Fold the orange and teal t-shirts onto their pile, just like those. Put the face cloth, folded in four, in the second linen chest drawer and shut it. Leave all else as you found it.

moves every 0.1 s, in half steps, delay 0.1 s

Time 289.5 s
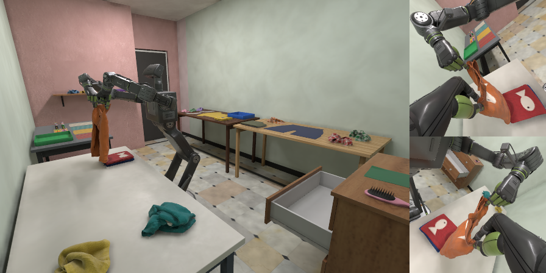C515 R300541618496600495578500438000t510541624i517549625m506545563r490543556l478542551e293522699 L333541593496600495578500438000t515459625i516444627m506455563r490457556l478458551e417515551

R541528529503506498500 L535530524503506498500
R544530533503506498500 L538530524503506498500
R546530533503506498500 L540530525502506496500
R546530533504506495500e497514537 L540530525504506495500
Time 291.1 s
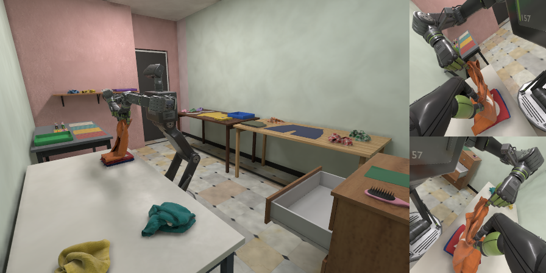C515 R331571640503600503568500427000t510541624i517549625m506545563r490543556l478542551e291537725 L359571610504600504568500427000t515459625i516444627m506455563r490457556l478458551e432530546

R525530517e502504513 L521532515
R525530517500504497500e503506518 L519530513500504497500
R521528515500504497500 L518528511e504508499
R518528514 L517526513502502499500
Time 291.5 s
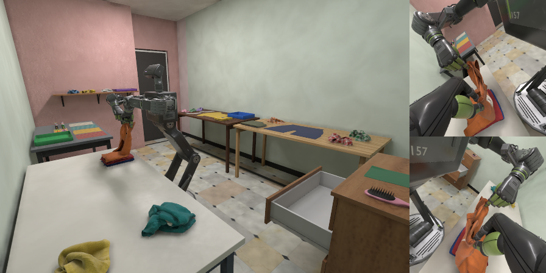C515 R336579644506600505566500425000t510541624i517549625m506545563r490543556l478542551e292539729 L363579613506600505566500425000t515459625i516444627m506455563r490457556l478458551e434533545

R517524513502502499500 L515522511502502499500
R517524513 L515526511
R511512509500502500500 L509512506500502500500
hold
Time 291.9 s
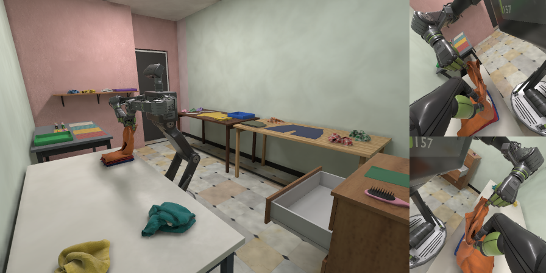C515 R339584646506600506565500424000t510541624i517549625m506545563r490543556l478542551e293541731 L366584615507600506565500424000t515459625i516444627m506455563r490457556l478458551e435535545

L501498502
hold
hold
hold
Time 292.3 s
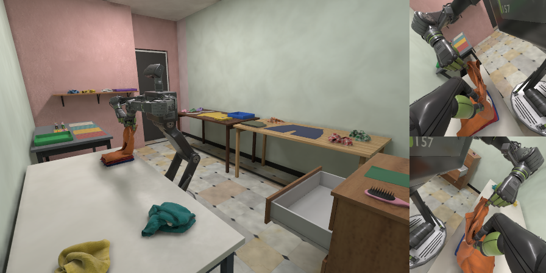C515 R339584647506600505565500424000t510541624i517549625m506545563r490543556l478542551e293541731 L366584615506600506565500424000t515459625i516444627m506455563r490457556l478458551e435535545

hold
hold
hold
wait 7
R495486496 L496486498
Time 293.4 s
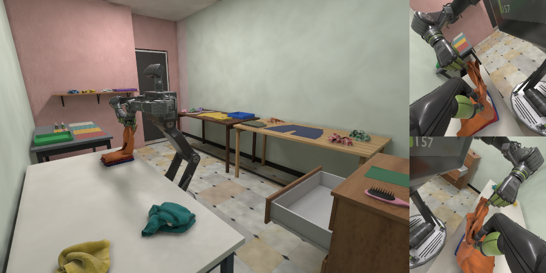C515 R339584647506600505565500424000t510541624i517549625m506545563r490543556l478542551e293541731 L366584615506600506565500424000t515459625i516444627m506455563r490457556l478458551e435535545

R487474489498500501500 L490474493498500501500
R485466486497500502500 L483468487498498504500
R482464486498500504500 L482466486496498505500
R479462485498498504500 L482462486
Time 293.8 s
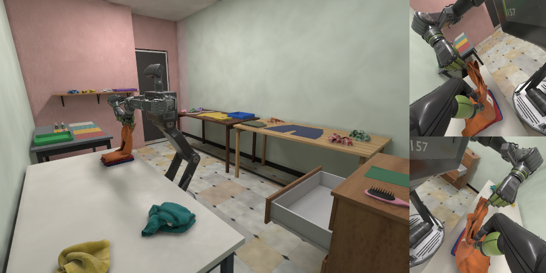C515 R336579644505600504565500424000t510541624i517549625m506545563r490543556l478542551e292540730 L363579613505600505566500424000t515459625i516444627m506455563r490457556l478458551e434534545

R478460484496498505500 L479460485497500502500
R477456482 L477458485495498504500
R476456481495500504500 L477456482496498505500
R473454480495498504500 L476452481496498505500e488478504
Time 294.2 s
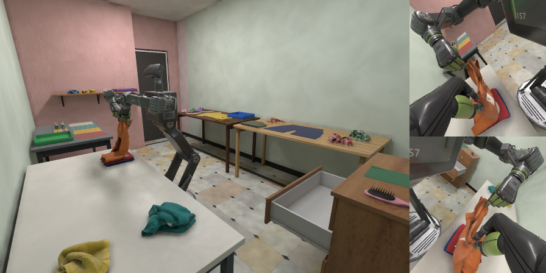C515 R331570640502600502566500425000t510541624i517549625m506545563r490543556l478542551e292536727 L358570609502600502566500425000t515459625i516444627m506455563r490457556l478458551e432530545

R472452478496498505500 L475450479496498505500e486474505
R471448477496498505500 L473450480495498504500
R471446477496500505500 L472450478494500505500
R470446475495500506500 L469448478495500506500
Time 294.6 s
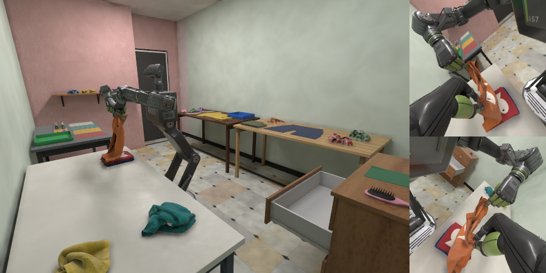C515 R324560635499600499567500426000t510541624i517549625m506545563r490543556l478542551e291533722 L352560604499600499567500426000t515459625i516444627m506455563r490457556l478458551e430526546

R467446475495498506500 L469444478495498506500
R466444473495498506500 L471444477495496506500
R466442473493498508500 L470442475493496508500
R464440472493496508500 L467442472493496508500e480470510
